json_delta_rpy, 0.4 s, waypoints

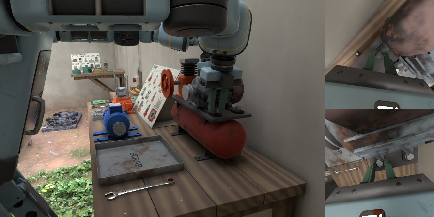R 570 -99 192, 1 18 -98, 100 -6 0, 25. L 656 70 193, -1 -17 -99, -85 -51 10, 25. Base. Camera 185 -695 378, 32 91 -26, 94 -34 -2

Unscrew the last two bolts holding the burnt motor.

{"right": {"position": {"x": 0.0, "y": -0.2, "z": -0.1}, "rotation": {"roll": -3.4, "pitch": 8.6, "yaw": -51.4}}, "left": {"position": {"x": 0.0, "y": -0.3, "z": -0.4}, "rotation": {"roll": 3.3, "pitch": -7.7, "yaw": -51.6}}, "base": {"forward": 0.1, "left": -0.1, "turn_left": 0.0}}
